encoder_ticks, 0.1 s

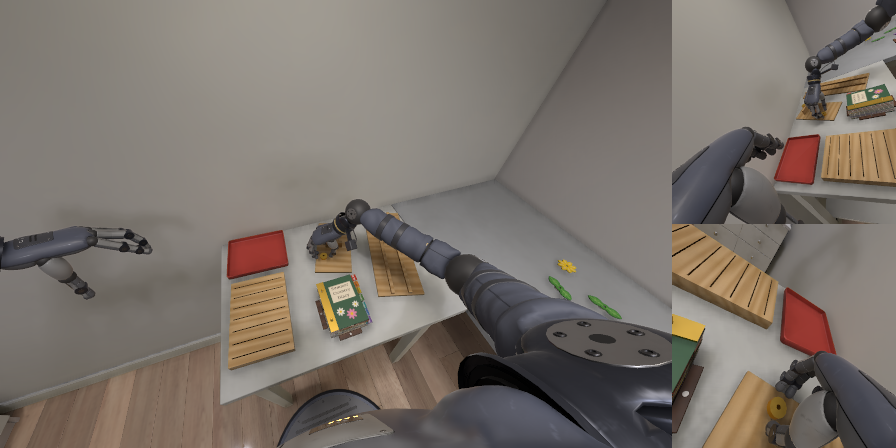R joints 39 29 -47 77 71 -62 -46, 564 -125 29, 0 0 -100, 35 94 0, 35, tips 15 22 124, 24 72 125, 6 72 125, -10 40 66, -22 39 60. L joints 55 78 -52 100 122 -62 -45, 484 315 281, 0 -24 -97, -51 84 -21, 96, tips 15 12 123, 21 -106 124, 4 -106 125, -13 -107 122, -28 -104 102. Torso joints 811. Base. Camera 126 -25 671, 64 -21 -74, -31 -95 0
2492,2380,1514,2921,2859,1346,1529,35,15,22,124,24,72,125,6,72,125,-10,40,66,-22,39,60,2674,2933,1457,3191,3441,1342,1531,96,15,12,123,21,-106,124,4,-106,125,-13,-107,122,-28,-104,102,811,0,0,2048

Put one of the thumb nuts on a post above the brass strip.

2489,2378,1513,2916,2858,1352,1525,36,15,22,124,24,73,125,6,72,125,-10,40,66,-21,39,60,2674,2933,1457,3191,3441,1342,1531,96,15,12,123,21,-106,124,4,-106,125,-13,-107,122,-28,-104,102,811,0,0,2048
